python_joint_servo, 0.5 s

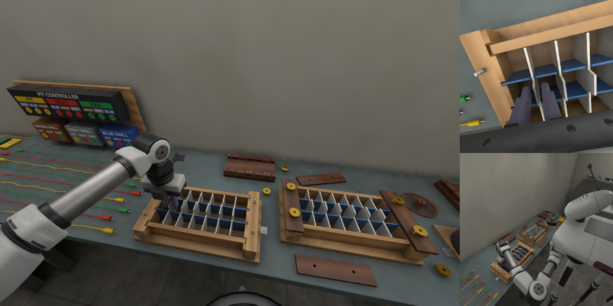R joints -102 96 82 122 81 94 158, 546 263 934, 0 0 -100, 2 -100 0, 18. Torso joints 606. Base. Camera 254 16 1409, 77 15 -63, 19 -98 0
arm.servo_j([-1.785, 1.673, 1.428, 2.133, 1.409, 1.638, 2.758])
arm.gripper.move(0.018)
torso.move(0.606)
base.move(0.000, 0.000, 0.000)

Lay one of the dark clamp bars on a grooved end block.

arm.servo_j([-1.716, 1.762, 1.319, 2.097, 1.278, 1.690, 2.626])
